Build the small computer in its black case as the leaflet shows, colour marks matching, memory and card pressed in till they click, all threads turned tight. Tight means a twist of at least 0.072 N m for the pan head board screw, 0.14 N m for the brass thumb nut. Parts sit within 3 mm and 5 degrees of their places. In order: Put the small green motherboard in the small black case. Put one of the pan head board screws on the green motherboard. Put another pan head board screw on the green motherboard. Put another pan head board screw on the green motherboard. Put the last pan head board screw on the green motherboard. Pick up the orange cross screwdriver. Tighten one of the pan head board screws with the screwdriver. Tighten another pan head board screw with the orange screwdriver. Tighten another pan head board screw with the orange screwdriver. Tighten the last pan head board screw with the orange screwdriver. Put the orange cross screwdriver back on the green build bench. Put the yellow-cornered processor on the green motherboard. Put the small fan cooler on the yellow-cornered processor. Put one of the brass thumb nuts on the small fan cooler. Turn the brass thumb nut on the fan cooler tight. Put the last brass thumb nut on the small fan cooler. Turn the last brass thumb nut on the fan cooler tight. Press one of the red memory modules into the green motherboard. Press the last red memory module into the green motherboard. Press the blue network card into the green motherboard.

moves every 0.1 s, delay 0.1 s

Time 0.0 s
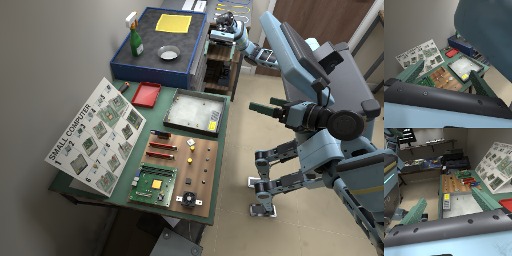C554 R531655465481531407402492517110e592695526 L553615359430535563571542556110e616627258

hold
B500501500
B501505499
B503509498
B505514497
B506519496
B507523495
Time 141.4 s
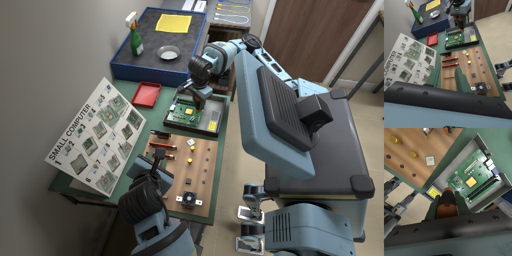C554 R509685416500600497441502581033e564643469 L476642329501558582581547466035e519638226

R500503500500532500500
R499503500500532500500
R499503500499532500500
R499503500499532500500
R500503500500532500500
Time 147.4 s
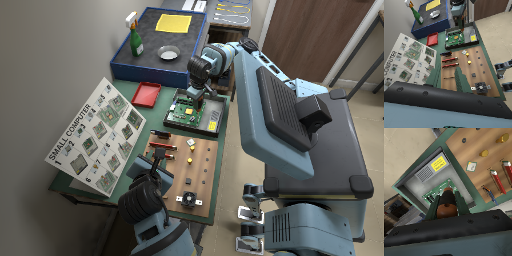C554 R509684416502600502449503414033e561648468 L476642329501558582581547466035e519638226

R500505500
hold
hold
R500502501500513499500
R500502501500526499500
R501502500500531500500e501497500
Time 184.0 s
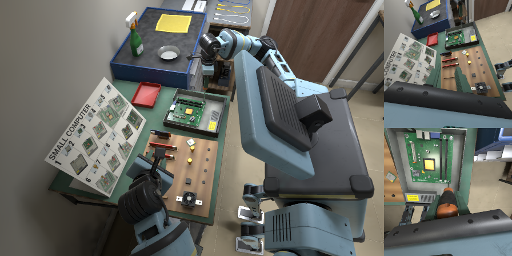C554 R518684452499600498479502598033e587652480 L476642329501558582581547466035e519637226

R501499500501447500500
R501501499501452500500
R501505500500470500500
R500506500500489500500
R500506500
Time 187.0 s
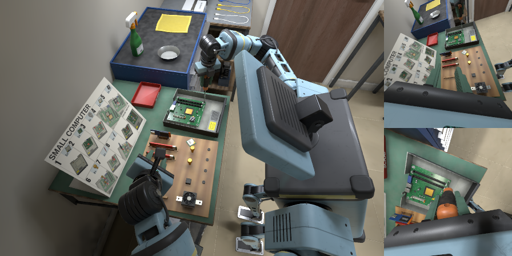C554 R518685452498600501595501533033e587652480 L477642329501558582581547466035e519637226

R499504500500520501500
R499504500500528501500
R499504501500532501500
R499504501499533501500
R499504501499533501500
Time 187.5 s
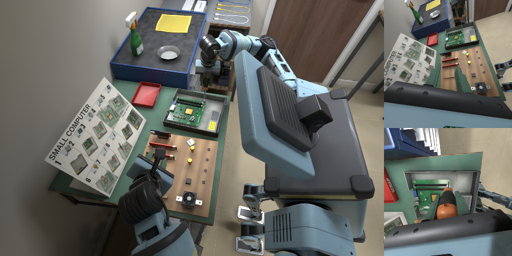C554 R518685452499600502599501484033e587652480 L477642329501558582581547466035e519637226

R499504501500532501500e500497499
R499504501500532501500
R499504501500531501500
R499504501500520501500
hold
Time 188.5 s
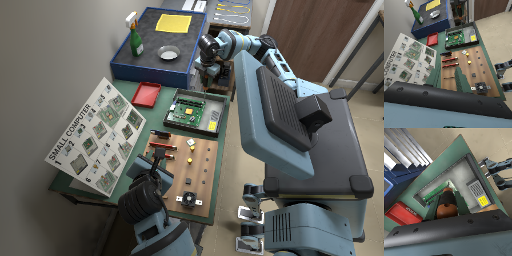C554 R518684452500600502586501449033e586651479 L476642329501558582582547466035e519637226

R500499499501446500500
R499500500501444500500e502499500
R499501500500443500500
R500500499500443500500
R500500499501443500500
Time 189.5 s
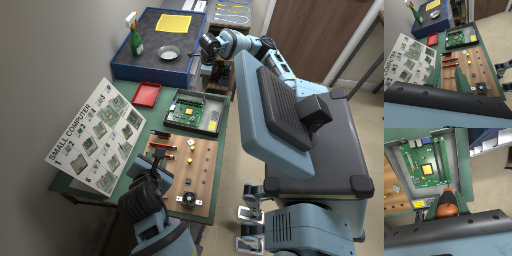C554 R518684452498600498498502600033e587653480 L476642329501558582581547466035e519637226

R501499499501443500500
R501500499500443500500
R500500500500444500500
R500500501501444500500e499499498
R501500500501443500500
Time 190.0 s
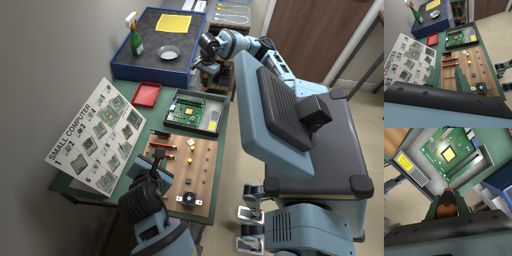C554 R518684452501600497412502547033e586653480 L476642329501558582581547466035e519637226

R501499500501442500500
R501500500501442500500
R500500501501443500500e498500500
R500500501501444499500 Le499503500
R500500501500447499500
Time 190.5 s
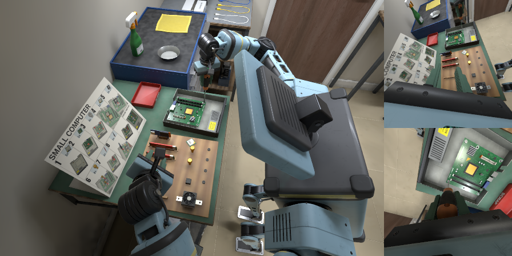C554 R518684452502600500417502444033e585653479 L476642329501558582581547466035e519637226

R500504500500467500500
R500506500500488500500
R500505500
R500504500
hold
hold
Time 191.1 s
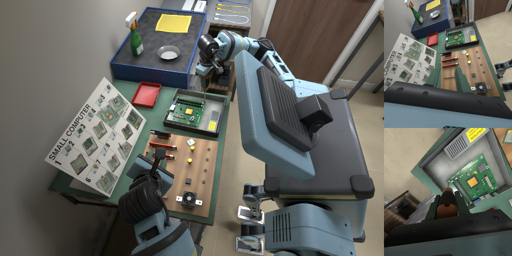C554 R518685452502600500437502422033e585654479 L477642329501558582581547466035e519638226

R500504500500514500500
R500504500500527500500e502498501
R500504500499532500500e503498501
R500504500499532500500e502499501
R500504500499532500500
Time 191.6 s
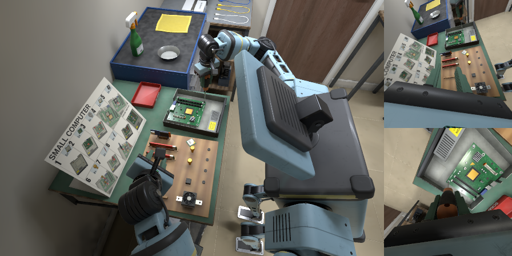C554 R518685452502600499411502455033e585653479 L477642329501558582581547466035e519638226

R500504500499532500500
R500504500499532500500
R499504499499532500500
R499504499499532500500
R499504499499533500500
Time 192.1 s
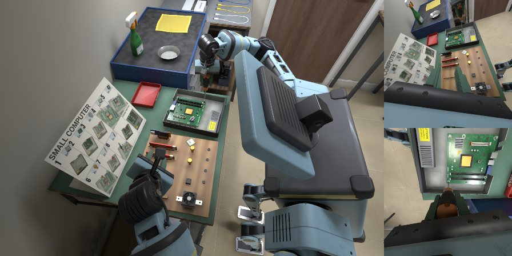C554 R518685452502600499401502511033e586654479 L477642329501558582581547466035e519638226

R500504500499533500500
R500504500499532500500e504498501
R499504499499532500500
R499504499499532500500
R499504499499525500500
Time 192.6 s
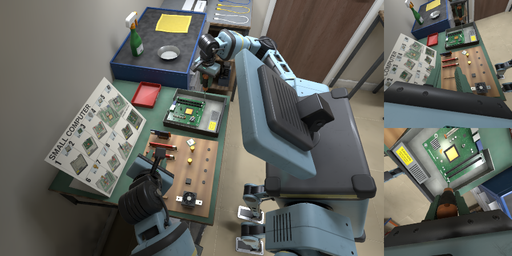C554 R518685452501600498423501564033e586653479 L477642329501558582581547466035e519637226

R499500500500499500500
hold
hold
hold
hold
R500494500
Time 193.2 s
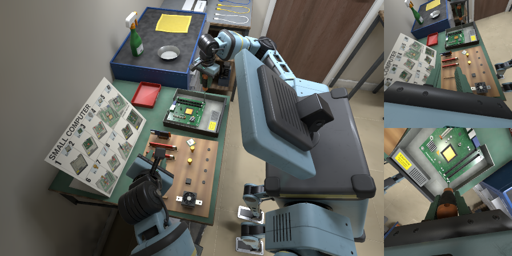C554 R518685452501600498422502563033e586653479 L476642329501558582581547466035e519637226

R499486501500499500500
R495478502500492500500
R488475503500483500500
R479483505500471500500e481487492
R473494508501461500500e478486491
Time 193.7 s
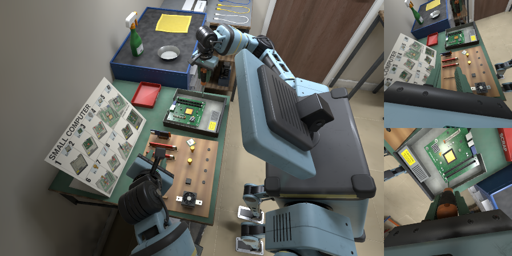C554 R513676453501600498409502541033e580649477 L476642329501558582581547466035e519637226

R470499509501457500500e478487490
R470500509500457500500e477489489
R470499509500457500500e476493488
R470499509500457500500e476495487
R470499509500457500500e476491485
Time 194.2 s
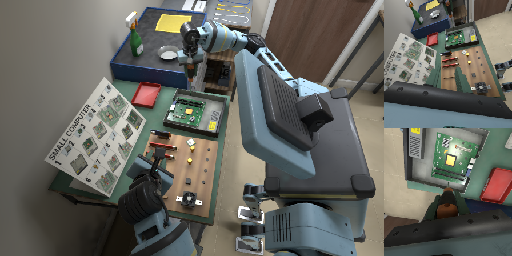C554 R496675458503600499407502463033e567644471 L476642329501558582581547466035e519637226

R470500509500456500500e475490483
R471503508500457500500e474494482
R473506507500461500500
R482513506500474500500
R492517503500488500500
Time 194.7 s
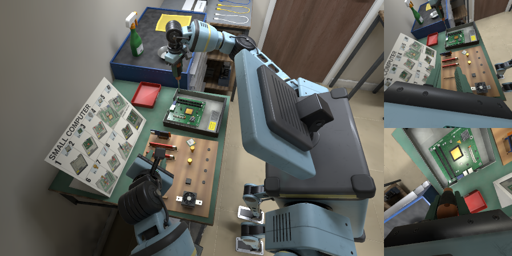C554 R482678462504600500453502412033e555642462 L476642329501558582582547466035e519637226

R499512501
hold
R500500500
hold
hold
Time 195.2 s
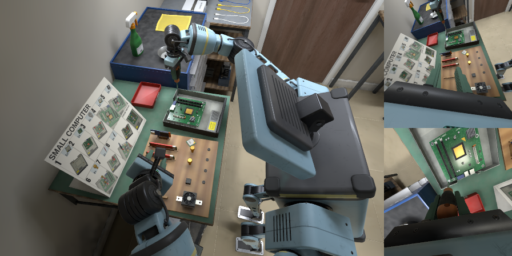C554 R482681462504600500456502410033e555644462 L476642329501558582581547466035e519637226

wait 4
R500501500
R500503499
R500504499
R500504500
R500504500
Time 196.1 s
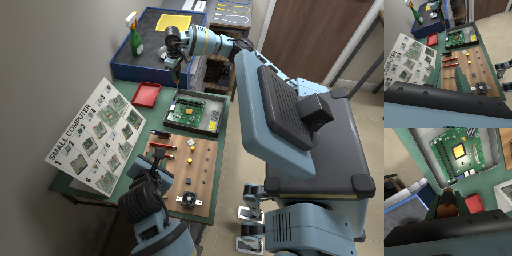C554 R482683462504600500456502410033e555644463 L476642329501558582582547466035e519637226

R500505500
R500505500
R501504500
R501503500
hold
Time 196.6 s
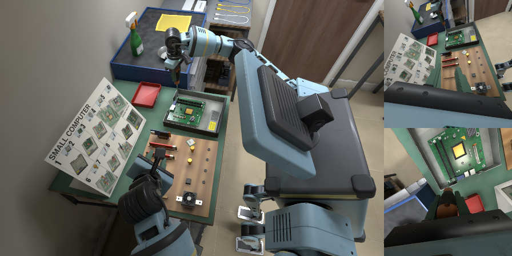C554 R482684462503600500456501410033e555645463 L476642329501558582581547466035e519637226

hold
R500504500500524499500
R501504501499548499500
R501504501499557499500
R501504500499558499500
R501504500499558499500e502499502
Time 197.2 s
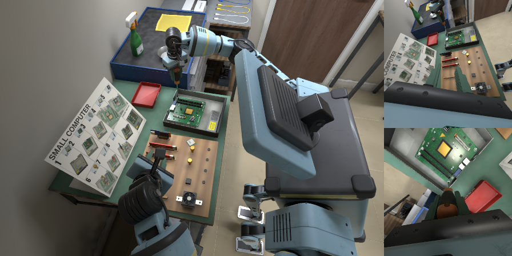C554 R482684462502600498410501456033e556646464 L476642329501558582581547466035e519637226

R501504500499559499500e505499503
R501504500499559500500e505500504
R500504499499558499500e503500502
R500504499499557499500
R500504499499556500500
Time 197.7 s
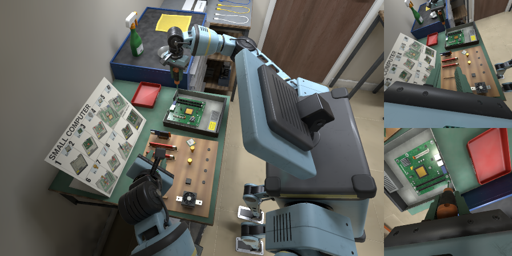C554 R482684462499600497420501560033e558645465 L477642329501558582581547466035e519637226

R500504500499555500500
R499504500499556500500
R499504500499557500500
R499504500499558500500e503499501
R499504500499558500500e501497500
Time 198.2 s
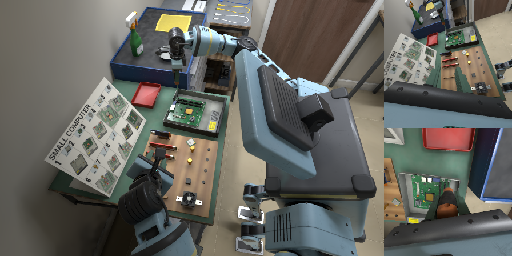C554 R482684462497600499512501599033e559644466 L477642329501558582581547466035e519637226

R499504500499558500500e502498500
R499504500499558500500e499498499
R499504500500559500500
R499504500500559500500
R499505501499559500500
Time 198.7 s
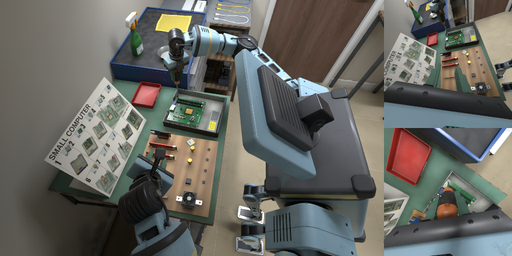C554 R482684461497600503593501536033e559643465 L477642329501558582581547466035e519637226

R499505501499558500500
R500504501500559500500
R500504501500558500500e496496497
R500504501500556500500
R500504501500539500500
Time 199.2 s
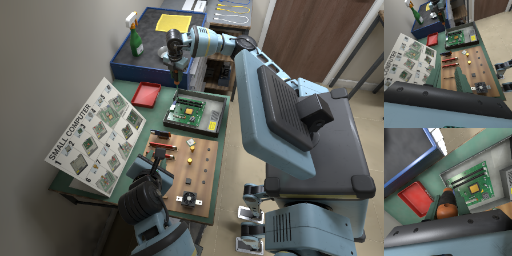C554 R482685462501600503575502434033e557642464 L477642329501558582581547466035e519638226

R500504501500516499500
hold
hold
R500500501
R500496501500496500500
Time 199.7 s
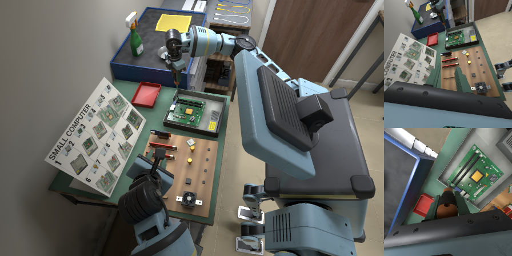C554 R481685462502600503557502418033e556642463 L476642329501558582581547466035e519638226

R500496501500476500500
R501497500501455500500
R501499499501445500500
R500499499501444500500
R500500500501443500500
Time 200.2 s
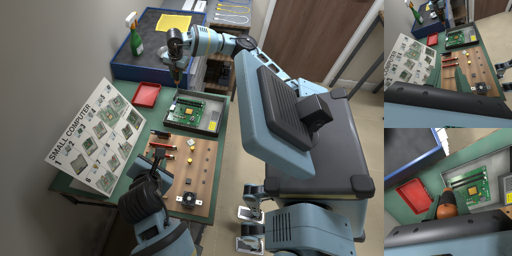C554 R482684462499600504598502481033e558642464 L476642329501558582581547466035e519637226

R500500500500443500500
R500500500500443500500e502498502
R500500500501443500500
R500499500501443500500
R501501500501444499500
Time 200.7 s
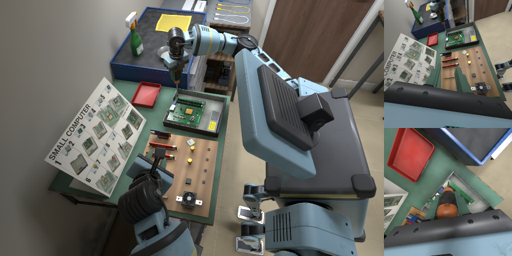C554 R482684462496600501563501578033e559643466 L476642329501558582582547466035e519637226

R500500500500444500500
R500500500500443500500
R501500501500443500500
R501500500501443500500
R500500500501443500500
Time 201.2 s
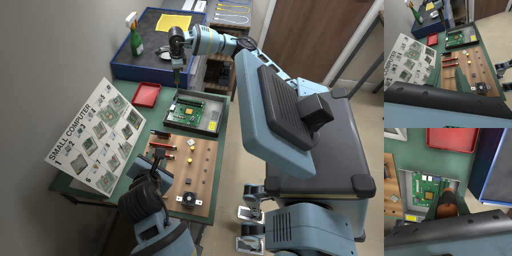C554 R482684462497600497463502593033e559645466 L476642329501558582582547466035e519637226

R499499500501443500500e497499497
R500500500500443500500
R500500500500443500500
R500500501501443500500
R500500500501443500500
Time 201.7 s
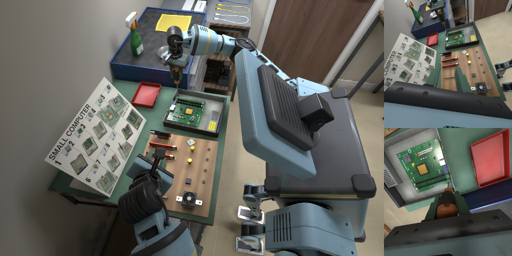C554 R482684462501600496401501512033e557645464 L476642329501558582581547466035e519637226

R500500500501443500500
R499500500501447500500e497498497
R500503500500467499500
R500506500500492500500
R500506500500522500500
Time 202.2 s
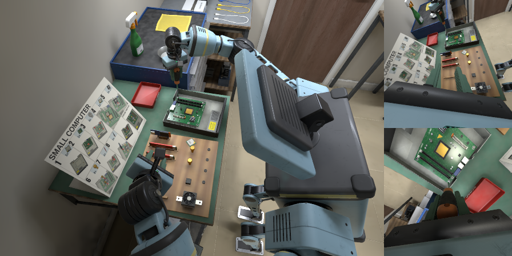C554 R482685462503600498417501445033e556645464 L476642329501558582582547466035e519637226

R501504500499545499500
R501504500499555499500
R501504500499558500500e505500504
R501504500499558500500e505499504
R500504500499558500500e504499503
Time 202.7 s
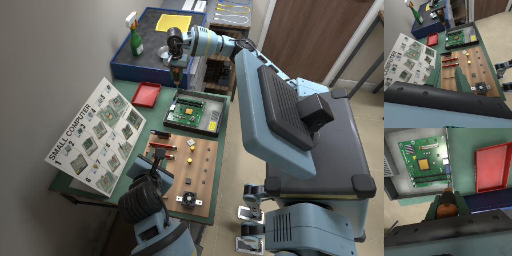C554 R482685462499600497407501536033e558645465 L477642329501558582581547466035e519637226

R500504500499558499500e503500502
R500504500499558500500e504500503
R500504500499558500500
R500504500499558500500
R499504500499558500500
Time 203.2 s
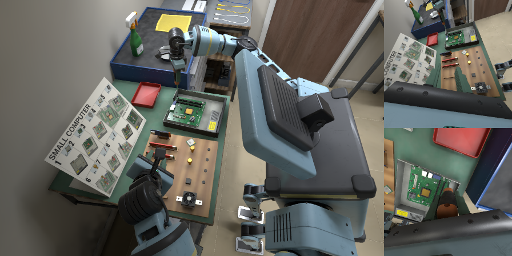C554 R482685462497600498487501599033e559645466 L477642329501558582581547466035e519637226

R499504500499558500500
R499504500499558500500
R499504500499558500500e500497499
R499504500499559500500e501496499
R499504500499558500500
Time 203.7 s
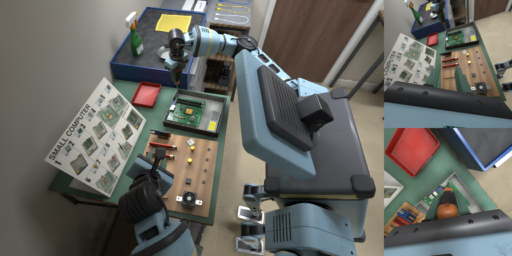C554 R482685462497600502581501559033e559643466 L477642329501558582582547466035e519637226

R499504501499558500500
R499504501500558500500
R500504501500558500500
R500504501500558500500
R500504501500558500500e497497497
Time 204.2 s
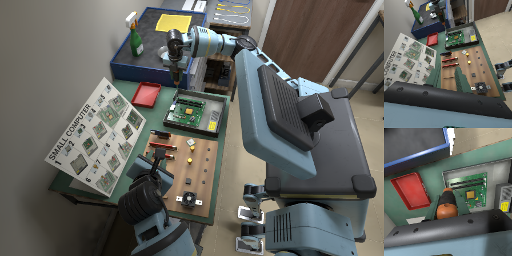C554 R482685462500600504590502457033e557643464 L476642329501558582581547466035e519637226

R500504501500554500500
R500504501500535500500
R500504501500513500500
hold
hold
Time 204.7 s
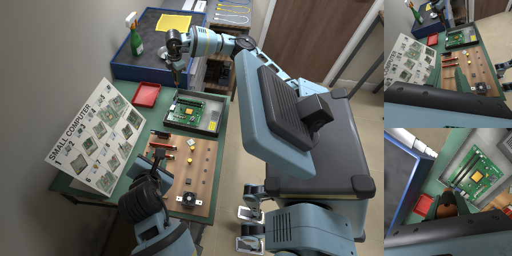C554 R482685462501600503558502418033e557642463 L477642329501558582581547466035e519637226

R500500501
R500497501500497499500
R500496501500477500500
R500497500501455500500
R500499499501445500500
R500500500501443500500
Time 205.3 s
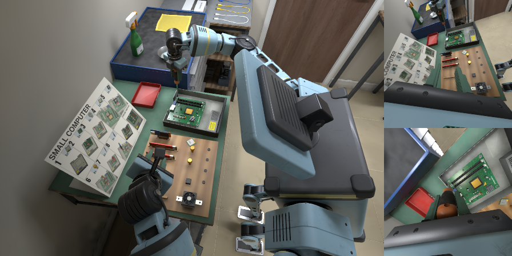C554 R482684462500600504587502451033e557642464 L476642329501558582581547466035e519637226

R500500500500443500500
R501500500500444500500e504499503
R501500499501443500500
R500499499501442500500
R500500500501443500500
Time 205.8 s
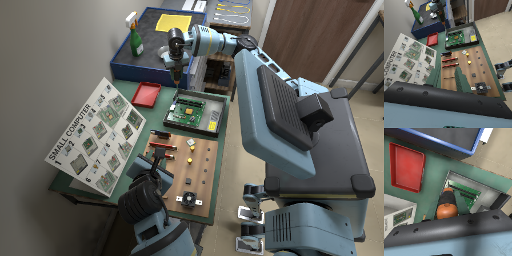C554 R482684461497600502584502554033e559643466 L476642329501558582581547466035e519637226

R500500501500444500500
R501500501500443500500
R501500500501443500500
R500500500501443500500e499500499
R500500500501443500500
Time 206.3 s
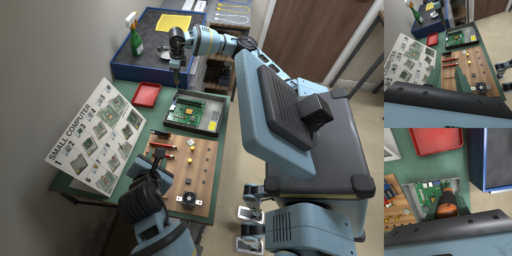C554 R482684462497600498494501600033e559645466 L476642329501558582581547466035e519637226

R500499500501443500500
R500500500501443499500
R500500500500443499500
R500500500500443500500
R500500501500443500500e497498497
